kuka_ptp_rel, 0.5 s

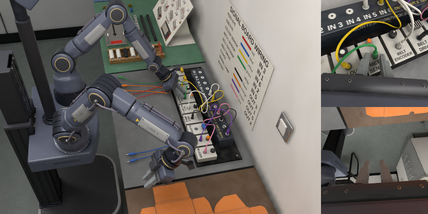R joints 6 28 -36 75 -20 97 -35, 328 -496 250, -57 0 -82, 1 -100 0, 22. L joints -9 52 -6 98 -20 -8 -6, 620 84 65, 61 -30 -73, -45 -90 0, 22. Torso joints 522. Base. Camera 213 -1123 1328, 16 66 -73, 98 -21 3

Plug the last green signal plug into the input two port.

R: PTP_REL {A1 0.00, A2 0.06, A3 0.01, A4 -0.08, A5 0.02, A6 0.05, A7 0.01}
L: PTP_REL {A1 -2.44, A2 -10.40, A3 0.11, A4 -0.37, A5 -0.32, A6 30.27, A7 -0.85}
